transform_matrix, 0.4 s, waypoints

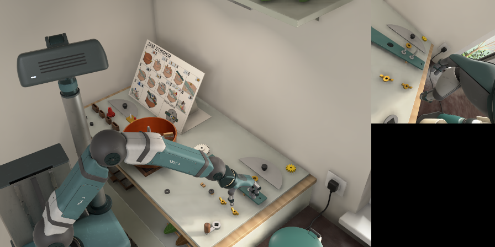R 169 613 119, 6 1 -100, 12 99 1, 64, tips 15 7 125, 24 86 125, 7 86 125. Base. Camera 915 -18 1270, -67 38 -64, 52 86 -4
matrix: -0.991 0.121 0.058 0.169 0.122 0.993 0.007 0.613 -0.056 0.014 -0.998 0.119; gripper: 0.064; thumb: 0.015 0.007 0.125; index: 0.024 0.086 0.125; middle: 0.007 0.086 0.125
base: 0.000 0.000 0.000

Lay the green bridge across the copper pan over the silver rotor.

matrix: -0.994 -0.092 0.052 0.032 -0.091 0.996 0.023 0.686 -0.053 0.018 -0.998 0.081
